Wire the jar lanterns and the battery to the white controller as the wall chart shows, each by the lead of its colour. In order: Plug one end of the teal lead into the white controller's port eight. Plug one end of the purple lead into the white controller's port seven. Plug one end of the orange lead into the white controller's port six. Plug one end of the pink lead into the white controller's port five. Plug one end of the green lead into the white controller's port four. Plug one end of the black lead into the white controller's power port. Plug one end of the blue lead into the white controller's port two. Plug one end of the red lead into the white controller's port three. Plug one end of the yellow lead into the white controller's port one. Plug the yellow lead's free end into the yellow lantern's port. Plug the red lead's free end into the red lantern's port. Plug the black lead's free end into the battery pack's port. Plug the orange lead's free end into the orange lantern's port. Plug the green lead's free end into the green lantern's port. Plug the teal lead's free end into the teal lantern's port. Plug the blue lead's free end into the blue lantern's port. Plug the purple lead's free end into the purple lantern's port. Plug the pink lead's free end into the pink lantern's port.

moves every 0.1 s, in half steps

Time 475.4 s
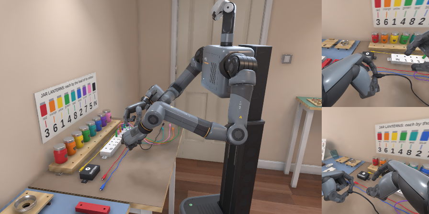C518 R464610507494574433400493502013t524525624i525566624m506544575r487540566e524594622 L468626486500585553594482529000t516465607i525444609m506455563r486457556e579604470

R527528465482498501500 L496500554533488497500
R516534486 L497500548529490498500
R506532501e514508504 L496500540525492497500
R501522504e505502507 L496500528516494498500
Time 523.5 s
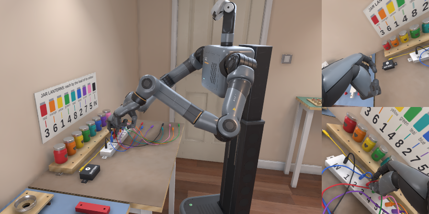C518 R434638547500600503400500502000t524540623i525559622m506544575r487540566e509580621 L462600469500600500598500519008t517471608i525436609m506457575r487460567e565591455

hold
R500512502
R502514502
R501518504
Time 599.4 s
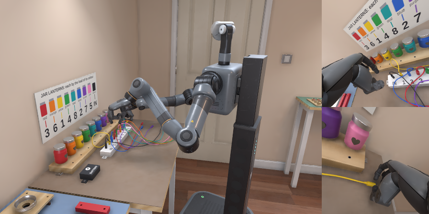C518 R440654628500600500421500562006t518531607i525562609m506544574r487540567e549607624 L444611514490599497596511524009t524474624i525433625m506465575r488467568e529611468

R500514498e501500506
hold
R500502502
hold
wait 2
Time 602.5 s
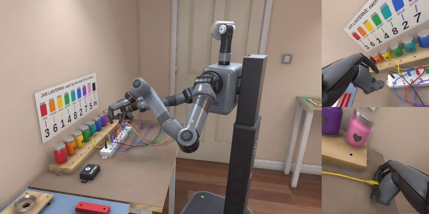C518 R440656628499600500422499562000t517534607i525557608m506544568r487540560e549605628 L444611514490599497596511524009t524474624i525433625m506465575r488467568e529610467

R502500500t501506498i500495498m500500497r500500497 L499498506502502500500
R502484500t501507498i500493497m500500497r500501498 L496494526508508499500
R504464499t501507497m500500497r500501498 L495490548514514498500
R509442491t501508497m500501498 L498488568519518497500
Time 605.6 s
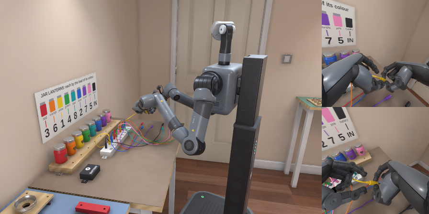C518 R477629599462571441437527573000t516535607i525556609m506545564r486542556e589629636 L474621591529570565588508452009t524474624i525433625m506465575r488467568e540630492

L505506505504498501500
L511512508508498499500
L513512508508498499500
Rt503507497 L511510508506496501500
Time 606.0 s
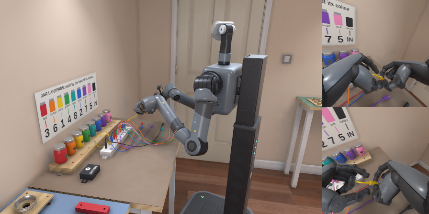C518 R477629599462571441437527573000t516535607i525556609m506545564r486542556e589629636 L475623592529568568588509453009t524474624i525433625m506465575r488467568e544631492

L505506505
hold
hold
Lt500495500i500503500
Lt500491499i500506498
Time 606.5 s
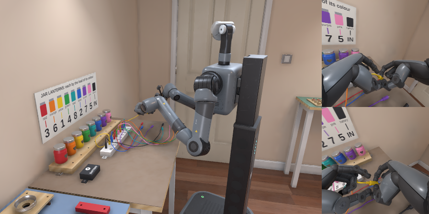C518 R477629599462571441437526573000t516535607i525556609m506545564r486542556e589629636 L476624593527567569589510455007t524473624i525434625m506465575r488467568e545631493

Lt500491499
Lt500490498i499506498
Lt501491498i500506498
Lt501491498i500506498
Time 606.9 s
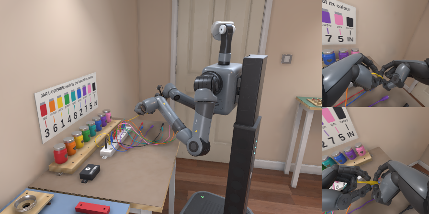C518 R477629599462571441437527573000t516535607i525556609m506545564r486542556e589629636 L476624593527567569589510455000t524462622i525441623m506465575r488467568e545631493

Lt501492498i500506498
Lt501491498
Lt501491497
Lt500491497
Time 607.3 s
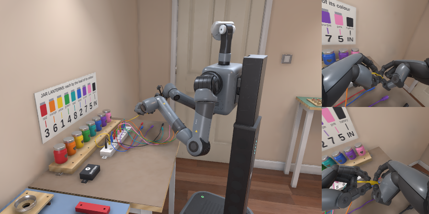C518 R477629599462571441437527573000t517535607i525556609m506545564r486542556e589629636 L476624593527567569589510455000t524460622i525441623m506465575r488467568e545631493

Lt500492497
hold
hold
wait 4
Rt503506498i500494497
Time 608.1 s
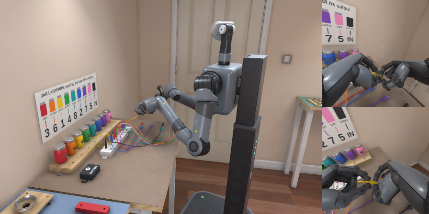C518 R477629599462571441437527573000t517535607i525556609m506545564r486542556e589629636 L476624593527567569589510455000t524459622i525441623m506465575r488467568e545631493

Rt501502499i500498499
Rt500499500i500501500
Rt500499500i500501500
Rt500498500i500502500
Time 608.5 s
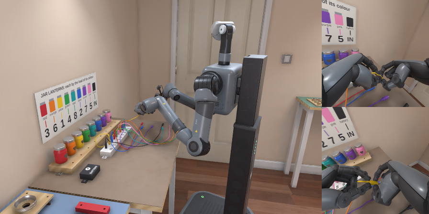C518 R477629599462571441437527573001t517534607i525558609m506545564r486542556e589629636 L476624593527567569589510455000t524459622i525441623m506465575r488467568e545631493

Rt500498500i500502500
Rt500495500i500505499m500500501r500500501
Rt500496500i500505499m500499505r500499505
Ri500503500m500500506r500497506
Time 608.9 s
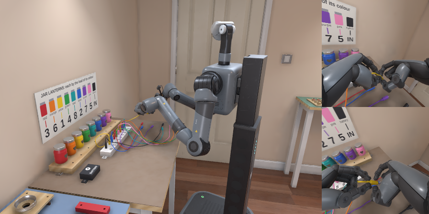C518 R477629599462571441437527573008t517530607i525563608m506544566r487542559e588629636 L476624593527567569589510455000t524459622i525441623m506465575r488467568e545631493

Rm500500506r500498507
Rt501500500m500500506r500499505
Rm500499505r500500504
hold
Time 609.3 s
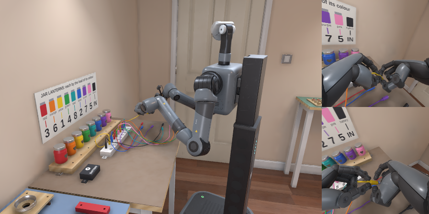C518 R477629599462571441437527573008t517529607i525563609m506544574r487540566e588629636 L476624593527567569589510455000t524459622i525441623m506465575r488467568e545631493

hold
Rm500500501
R508494513
R518486529
R523476540507496497500
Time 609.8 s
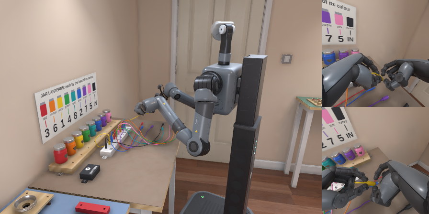C518 R478628601462571441437526573008t517529607i525563609m506544575r487540566e590629637 L476624593527567569589510455000t524459622i525441623m506465575r488467568e545631493

R522468546517490492500 L500498502
R518462545526486490500 L495486505
R514460540530484486500 L486470510
R511456538532484486500 L465462521
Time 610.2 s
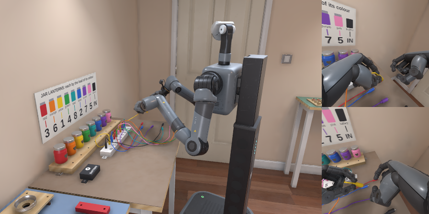C518 R483620611472583451432519571008t517529607i525563609m506544575r487540566e586625645 L475621594527567569589510455000t524459622i525441623m506465575r488467568e542631494

R507452537532484486500e455458544 L441464532
R501450535532484486500e452452542 L419472541
R499450534532484486500 L407482543
R496448532532484486500 L400488538
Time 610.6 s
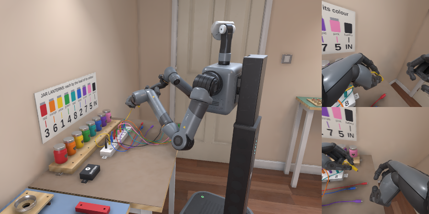C518 R485610620485594470425509566008t517529607i525563609m506544575r487540566e576615653 L459615602528567569589510455000t524459622i525441623m506465575r488467568e525628503

R494450529532484486500 L397494528
R490458529530484488500 L402498504
R488472529528486488500 L410500479
R489496519524488489500 L426500451
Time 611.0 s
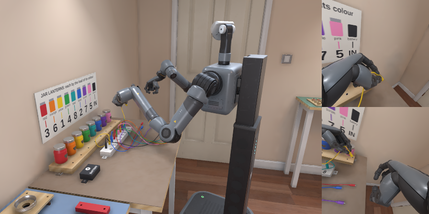C518 R483601627497600491419502558008t517529607i525563609m506544575r487540566e567605658 L438614604528567569588510454000t524459622i525441623m506465575r488467568e511622509

R495514505517492492500 L443498429
R500516498510496497500 L461498422496492499500
R502506498504498501500 L470498425490484499500
L477496432484478498500
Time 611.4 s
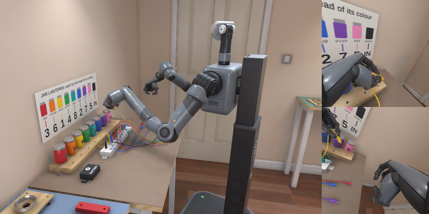C518 R483604628500600500416500555008t517529607i525563609m506544575r487540566e567603660 L428614588524569568591508459000t524459622i525441623m506465575r488467568e509619502

L482496441480474495500
L482498445478470495500
L482498445478470497500
L484500445478470497500
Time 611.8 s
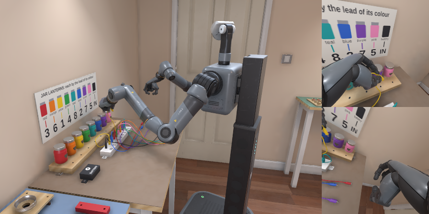C518 R483604628500600500416500555008t517529607i525563609m506544575r487540566e567603660 L423614575513578561598500479000t524459622i525441623m506465575r488467568e509618497

L484500445478470495500
L484500445478472495500
L484500445478472495500
L486502445478472495500
